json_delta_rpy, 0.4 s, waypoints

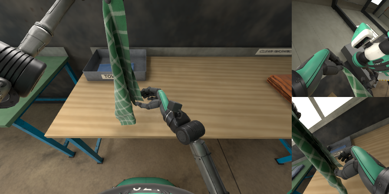R 407 21 227, 33 87 -36, 95 -29 14, 36, tips 15 21 125, 21 72 125, 4 73 125, -12 73 122, -28 74 109. L 433 82 529, -64 -56 -53, 40 34 -85, 0, tips 14 -47 124, 22 -51 126, 6 -49 125, -13 -47 122, -27 -49 109. Base. Head 0 45. Camera 107 0 569, 67 0 -74, 0 -100 0

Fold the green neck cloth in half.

{"right": {"position": {"x": 0.4, "y": 1.8, "z": 0.1}, "thumb": {"thumb_x": 0.1, "thumb_y": -0.2, "thumb_z": 0.0}, "index": {"index_x": 0.0, "index_y": 0.1, "index_z": 0.0}, "middle": {"middle_x": 0.0, "middle_y": 0.1, "middle_z": 0.0}, "ring": {"ring_x": 0.0, "ring_y": 0.4, "ring_z": 0.0}, "little": {"little_x": 0.0, "little_y": 0.2, "little_z": 0.0}}, "left": {"position": {"x": -0.1, "y": -0.1, "z": 0.2}, "thumb": {"thumb_x": 6.1, "thumb_y": -34.4, "thumb_z": -20.5}, "index": {"index_x": -3.8, "index_y": 23.0, "index_z": -11.0}, "middle": {"middle_x": -0.9, "middle_y": 9.4, "middle_z": -5.3}, "ring": {"ring_x": 0.0, "ring_y": 0.5, "ring_z": 0.0}, "little": {"little_x": -0.7, "little_y": -0.9, "little_z": 0.9}}, "base": {"forward": 0.0, "left": -0.3, "turn_left": 0.0}}
